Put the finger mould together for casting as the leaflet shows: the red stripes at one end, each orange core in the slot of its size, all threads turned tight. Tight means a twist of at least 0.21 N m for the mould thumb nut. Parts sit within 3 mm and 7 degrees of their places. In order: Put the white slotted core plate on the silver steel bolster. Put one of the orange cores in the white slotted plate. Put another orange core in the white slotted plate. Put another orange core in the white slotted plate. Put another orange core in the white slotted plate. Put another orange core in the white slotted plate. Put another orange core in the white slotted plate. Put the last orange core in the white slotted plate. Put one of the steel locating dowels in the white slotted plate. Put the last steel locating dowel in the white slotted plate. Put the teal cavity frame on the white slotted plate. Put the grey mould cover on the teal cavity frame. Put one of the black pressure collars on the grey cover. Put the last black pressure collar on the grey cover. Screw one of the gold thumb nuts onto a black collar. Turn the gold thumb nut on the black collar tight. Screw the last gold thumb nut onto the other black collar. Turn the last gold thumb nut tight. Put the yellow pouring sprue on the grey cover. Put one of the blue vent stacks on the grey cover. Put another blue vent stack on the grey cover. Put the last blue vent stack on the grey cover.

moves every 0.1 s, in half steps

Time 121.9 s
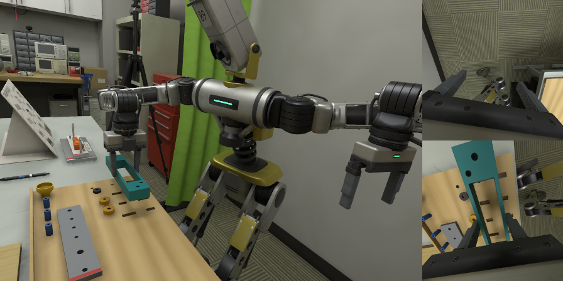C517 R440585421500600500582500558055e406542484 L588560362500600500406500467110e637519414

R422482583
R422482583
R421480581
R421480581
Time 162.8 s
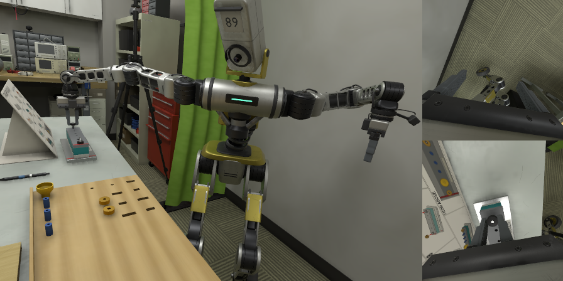C517 R342587531501600500582499558022e413520532 L639560445500600500441500419110e652519515

R500512500
R500512500
R500510500
R500510500
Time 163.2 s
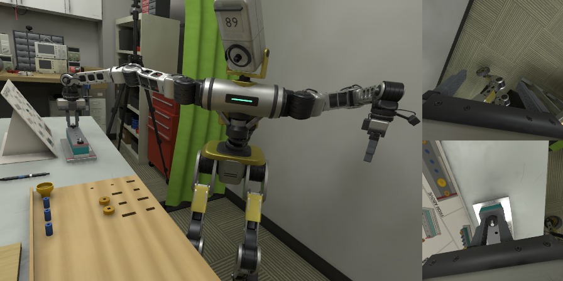C517 R342589531501600500582500558022e412521532 L639560445500600500441500419110e652519515

R500512500
R500510500
hold
R500502500
hold
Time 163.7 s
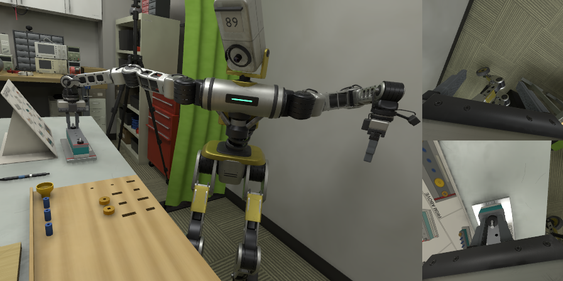C517 R342591531500600500582500558022e412522532 L639560445500600500441500419110e652519515

hold
R500502500500500500511
hold
hold
hold
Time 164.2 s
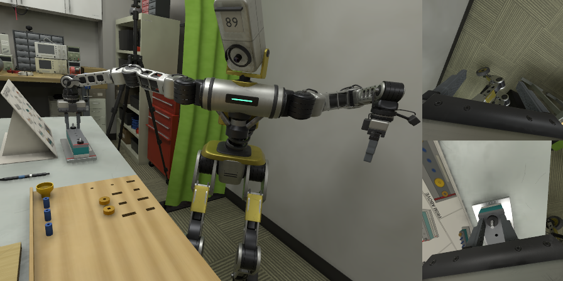C517 R342591531500600500582500558033e412522532 L639560445500600500441500419110e652519515

R500494500
R501476498
R509458487
R525446466500498500500e525466528
